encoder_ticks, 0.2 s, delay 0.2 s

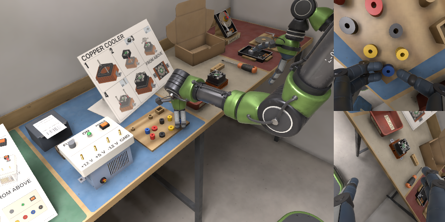R joints -14 -3 116 20 -112 31, 491 -80 172, 57 14 -81, 80 -30 51, 126, tips 0 -75 146, 12 74 147, -12 74 147. L joints 11 11 74 32 -58 126, 579 271 11, 0 0 -100, 84 -54 0, 25, tips 0 22 129, 12 -21 130, -12 -21 130. Torso joints 781. Base. Camera -64 722 703, 66 -41 -63, -57 -82 -7
1884,2017,3373,2274,769,2404,126,0,-75,146,12,74,147,-12,74,147,2176,2172,2894,2407,1386,3477,25,0,22,129,12,-21,130,-12,-21,130,781,0,0,2048

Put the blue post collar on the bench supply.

1884,2017,3372,2274,769,2404,126,0,-75,146,12,74,147,-12,74,147,2177,2172,2887,2409,1391,3473,17,0,17,130,12,-16,130,-12,-16,131,781,0,0,2048
